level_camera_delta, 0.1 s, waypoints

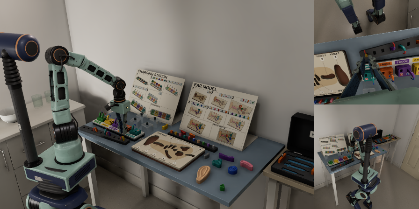R -240 855 1627, 0 100 0, -82 0 57, 13. Base. Camera 935, -2 40 92, 100 5 0

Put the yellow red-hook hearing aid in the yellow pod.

R500504500500499499505 B500500500
